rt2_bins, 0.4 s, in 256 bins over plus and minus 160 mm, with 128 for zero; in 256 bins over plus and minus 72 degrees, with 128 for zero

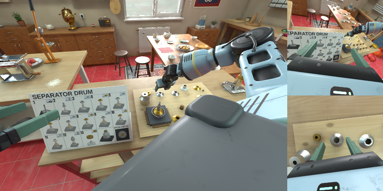R 520 -517 78, 42 -15 -90, -34 -94 0, 68. L 416 55 376, 49 -78 -38, -82 -57 12, 110. Base. Head -38 44. Camera 127 -51 584, 57 -44 -69, -62 -79 0

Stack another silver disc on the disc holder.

0 131 124 125 128 128 126 98 128 128 128 128 128 128 0 128 128 128 128 128
